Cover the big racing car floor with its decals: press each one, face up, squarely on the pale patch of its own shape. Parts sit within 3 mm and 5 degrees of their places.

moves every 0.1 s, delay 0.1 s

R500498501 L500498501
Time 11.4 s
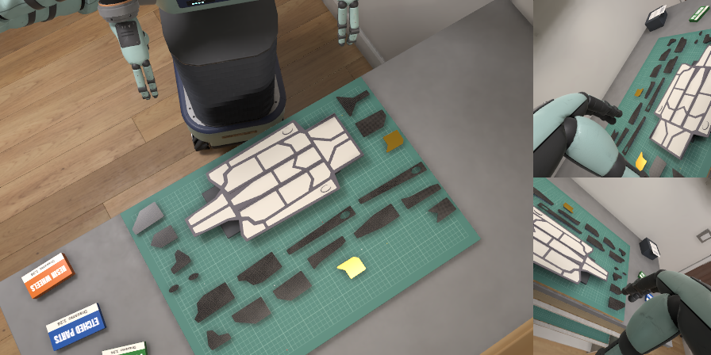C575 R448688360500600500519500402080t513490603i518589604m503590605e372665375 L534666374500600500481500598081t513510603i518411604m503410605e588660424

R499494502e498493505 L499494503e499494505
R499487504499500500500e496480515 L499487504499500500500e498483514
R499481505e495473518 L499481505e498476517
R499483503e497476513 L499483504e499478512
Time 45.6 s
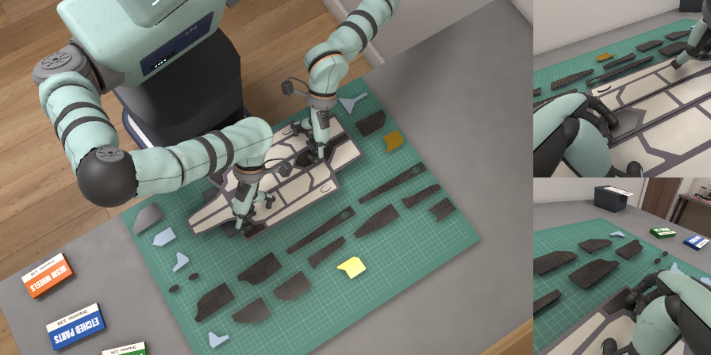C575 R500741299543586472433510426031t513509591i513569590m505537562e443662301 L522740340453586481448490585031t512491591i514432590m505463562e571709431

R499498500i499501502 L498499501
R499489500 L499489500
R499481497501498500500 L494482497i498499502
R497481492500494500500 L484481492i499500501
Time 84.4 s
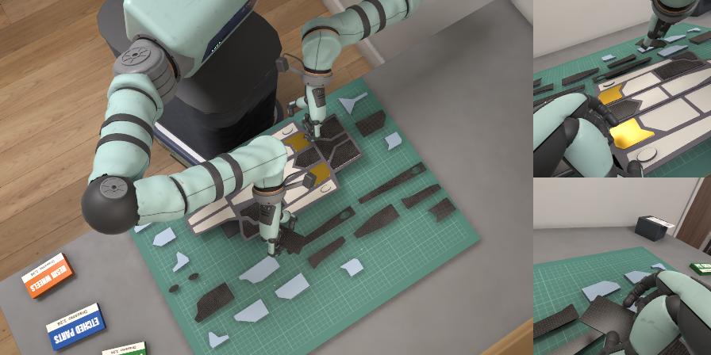C575 R514734291541586469440500420021t514516591i514562592m505537555e456664294 L522734350453586480447490584031t513490591i513431592m505464562e588702429

R497500540501546501500 L535499507498501499500
R497500540501546502500e551507517 L534499506498502498500
R497500539501547502500e542513514 L533498506498502498500
R497500539501547501500e530516508 L533499506498501499500
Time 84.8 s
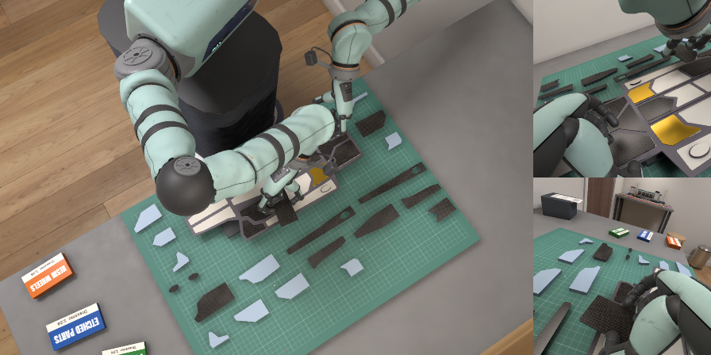C575 R511734307512586450403500477021t514516591i514562592m505537555e477666300 L538734353454586479449494586030t513490591i513431592m505464562e591704444

R496500538502546500500e520517504 L534498506498501499500
R496500537502546500500e511523497 L534499506498501498500
R497500537502546500500 L534499506498501498500
R497501534502544500500 L532501505498501499500
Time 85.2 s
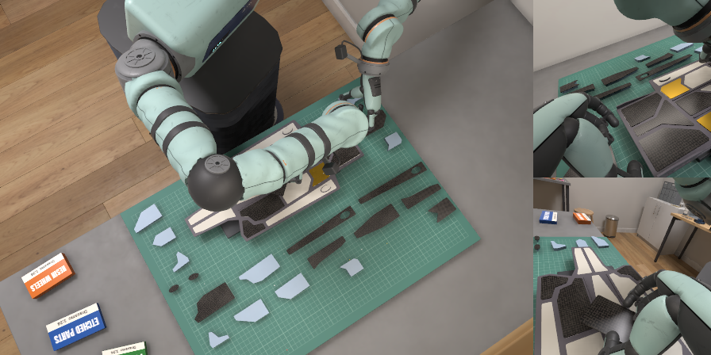C575 R509733323478586454411501545021t514516591i514562592m505537555e482676299 L554734356455586477451497587030t513490591i513431592m505464562e591704455

R497504529502538501500 L526506504498501499500
R497506522502529501500 L519511503
R498508514502518500500 L511516502
R498507507501509500500 L505515502
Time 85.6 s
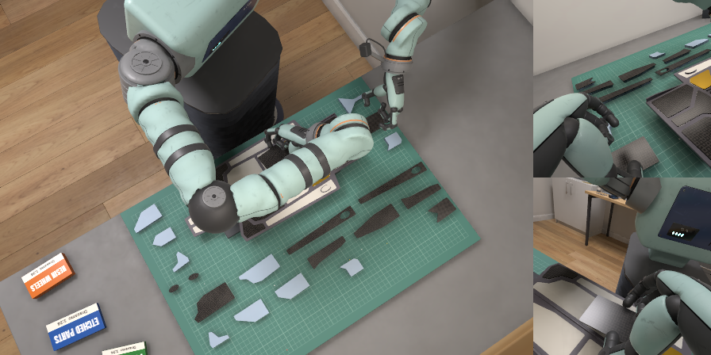C575 R508736335458586471444500583021t514516591i514562592m505537555e479691294 L565738357456586476452500588030t513490591i513431592m505464562e591707461

R498503503 L501507501
L499501501
R499499501
hold
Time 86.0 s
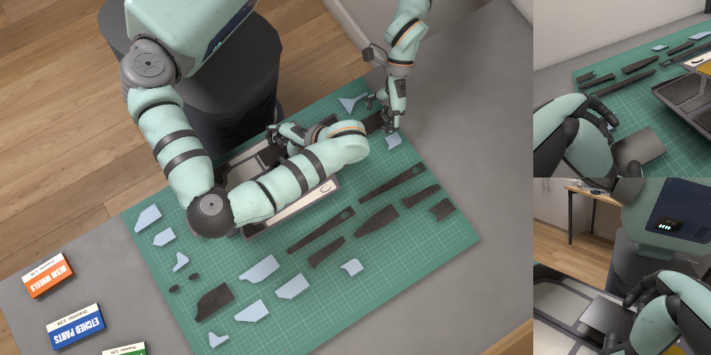C575 R507737336457586474448500585021t514516591i514562592m505537555e478693293 L565741358456586476452500587030t513490591i513431592m505464562e590708461

hold
hold
R499500500 L498498499
R498500499
hold
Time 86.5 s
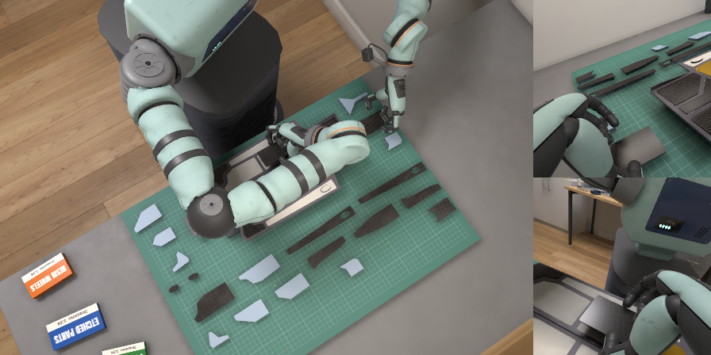C575 R507738336457586474448500585021t514516591i514562592m505537555e478693293 L565741357456586476452500587030t513490591i513431592m505464562e590708461

hold
R499499501
L499499500
R499501501 L499505500
R499505500500501500500 L499513500
R499506500 L499513500
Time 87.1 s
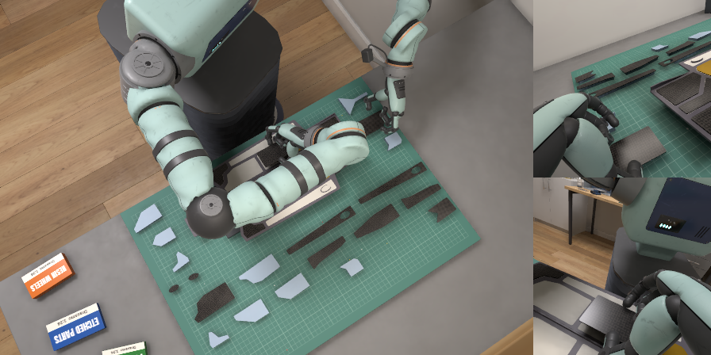C575 R507738336457586474448500585021t514516591i514562592m505537555e478693293 L565742357456586476452500587030t513490591i513431592m505464562e590709461

R499504500 L499508500
hold
R499500501
hold
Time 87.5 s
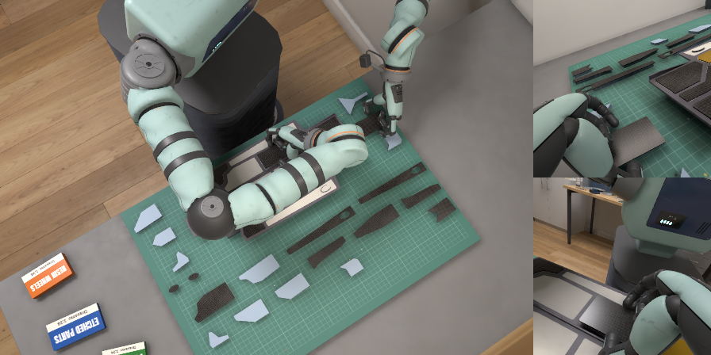C575 R507740336457586474448500586021t514516591i514562592m505537555e478694293 L565747357456586476452500588030t513490591i513431592m505464562e590712461

hold
Rt500503500 Lt500499500i500502500
Rt500501500i500498500 Lt501494500i501505500
Rt500499500i500501500 Lt501490500i501505500
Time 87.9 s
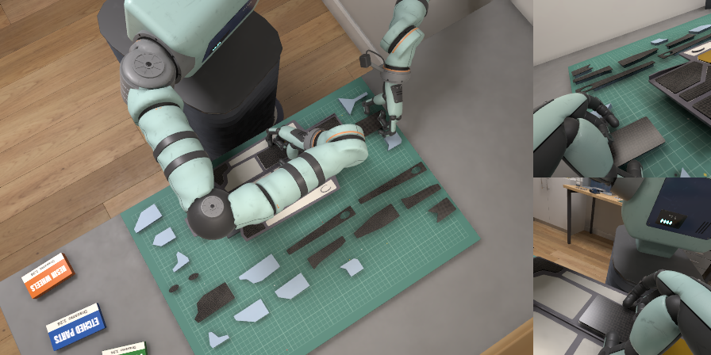C575 R507741336457586474448500586021t514515591i514562592m505537555e478695293 L565747357456586476452500587028t513489591i513433592m505464562e590712461

Lt501494499i501505500
Rt500498500i500503500 Li500505500
Rt499494500i499507500m500500503 Lt500503499i500501499
Rm500500505 Lt499500500i500503499m500500499
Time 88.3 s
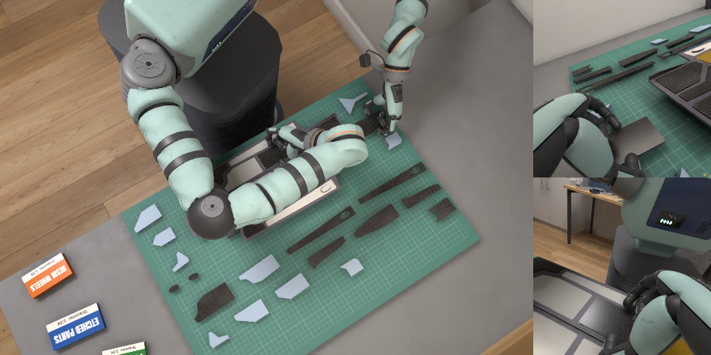C575 R507740336457586474448500586026t514513591i514566592m505537555e478695293 L565747357456586476452500587021t514485591i514438592m505464562e590712461

Rm500500505 Lt499499500m500500497
Rm500500504 Li500503499
Rm500500503 Lt500497499m500500497
R499498500 Lm500500498
R504493491496500497500 L499497500500501499500
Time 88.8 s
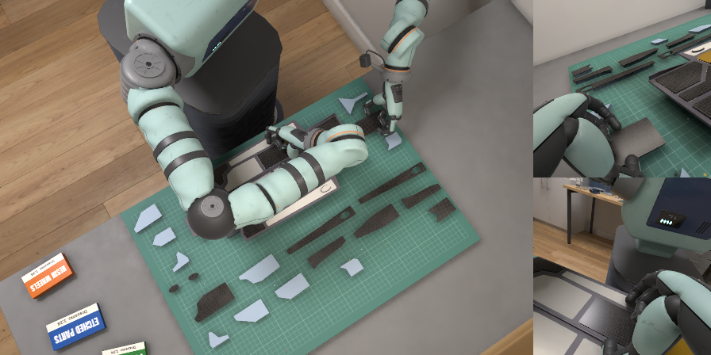C575 R507740336457586474448500586031t513509591i513570592m505537562e478694293 L565747357456586476452500587021t513485591i514438591m505464558e590712461

R511489481491500495500 L499494500
R509494484492500496500 L499487500
R503503494 L499480500
R499508499 L496476498
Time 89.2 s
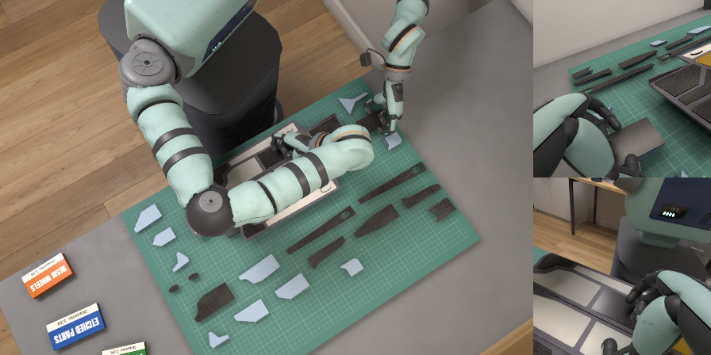C575 R511739330461586466449510585031t513509591i513570592m505537562e479690294 L565743357456587476452500588021t513485591i514438591m505464558e590709460

R499508500 L491474494
R499505500 L485480488
L480489483499499500500
R499495499i498502502 L477495480
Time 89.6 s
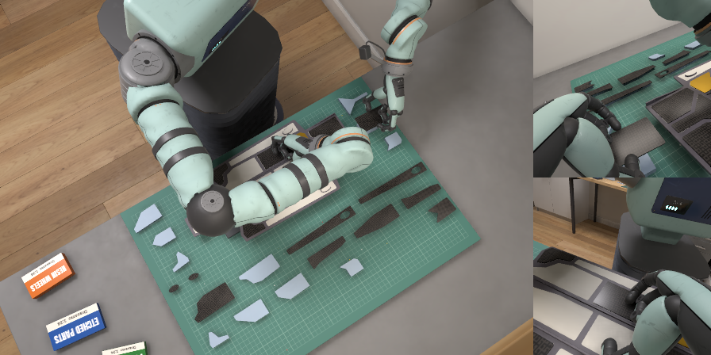C575 R511741330461586467449510585031t513509591i514568590m505537562e479691294 L561734353457587476452500588021t513485591i514438591m505464558e591705453

R499485498 L476498479500499500500
R495481493 L476498480
R490483485500499499500i500499500 L476498481
R482490470501499500500 L476498481
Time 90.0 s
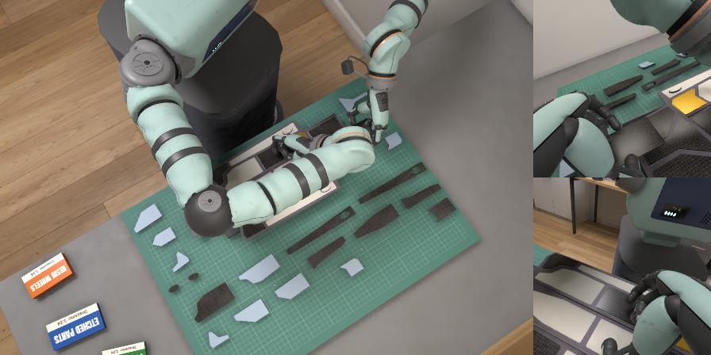C575 R510736327461586466448510585032t513509591i512570592m505537562e475686293 L551734344457587475451500587021t513485591i514438591m505464558e590706440

R476496455502499501500i500499499 L476498481500499500500
R473498447502499502500 L476499480
R472498446 L477498480499499500500
R472499447501499501500 L477499482
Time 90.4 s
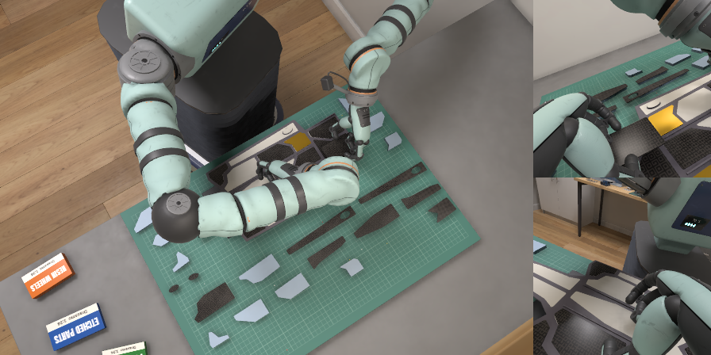C575 R500734307461586469447507585031t513509591i513569591m505537562e461679289 L541734335457587475450500587021t513485591i514438591m505464558e587707427

R472498447502499501500 L477498482
R472498447501499501500 L477498481500499500500
R473498446501498502500 L477498481
R473498446501498502500 L477499482
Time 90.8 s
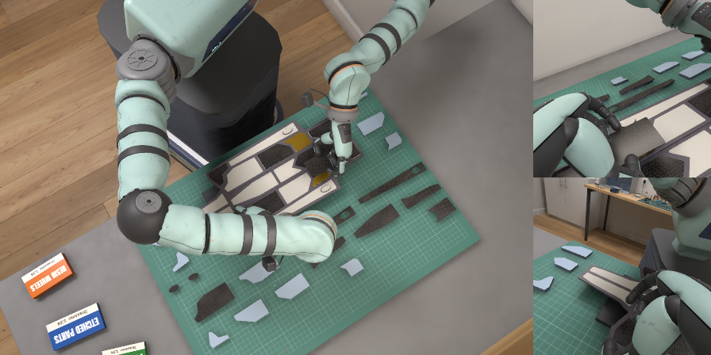C575 R488734283460587471447503585031t513509591i513569591m505537562e452674289 L531734326457587475449500586021t513485591i514438591m505464558e582707415

R473498448501499501500 L478498482499499500500
R476502454500498501500 L480500484
R480507461500498501500 L483503487
R487513474 L489506492
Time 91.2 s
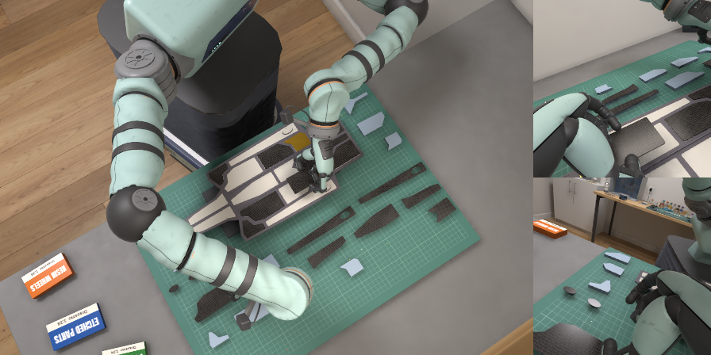C575 R477736261459587473445500584031t513509591i513569591m505537562e452673289 L521735318457587474449500586021t513485591i514438591m505464558e575707406

R493516487499499501500 L494507497
R497512496 L497504500
hold
L500499502
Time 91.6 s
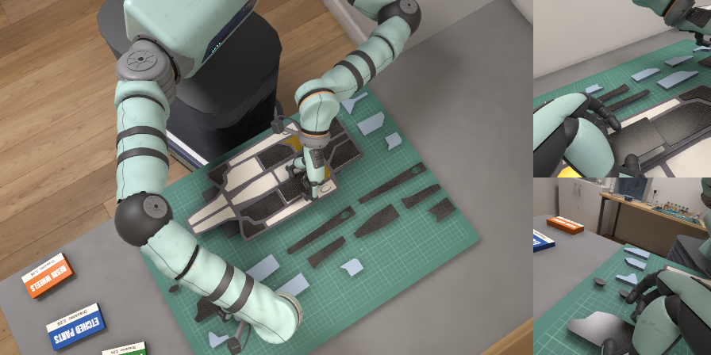C575 R474742256458587473445499583031t513509591i513569591m505537562e453677288 L519737316457587474448500586021t513485591i514438591m505464558e574709404

hold
hold
L500498501500499500500
hold
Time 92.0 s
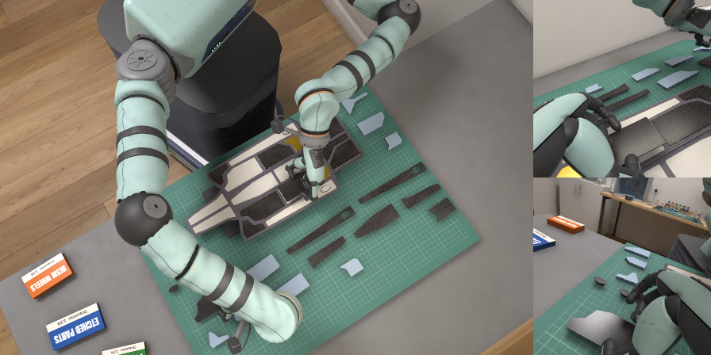C575 R474742256458587473445500583031t513509591i513569591m505537562e453677288 L519738316457587474448500586021t513485591i514438591m505464558e574709404

R500497502
hold
hold
hold
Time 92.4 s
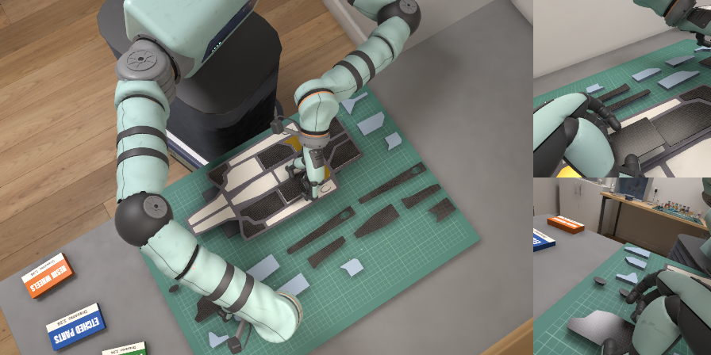C575 R474741256458587473445500583031t513509591i513569591m505537562e453677288 L519738316457587474448500585021t513485591i514438591m505464558e574709404

R500507502 L500502501
R500514502 L500505501500499500500
R500512501 L500505501
R500506501 L500503501
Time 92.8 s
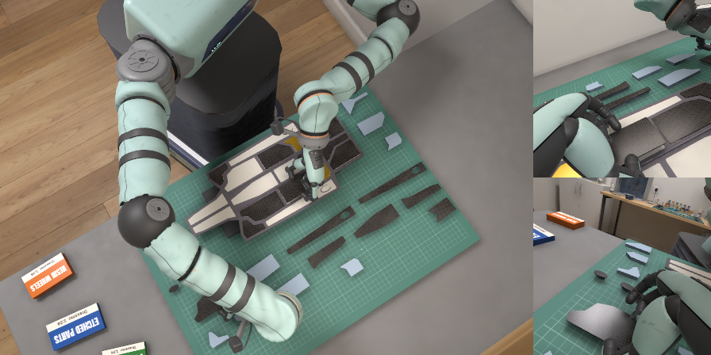C575 R475746256458587473445500583031t513509591i513569591m505537562e454680288 L519740316458587473447500585021t513485591i514438591m505464558e574710404

L500501502
hold
hold
hold
hold
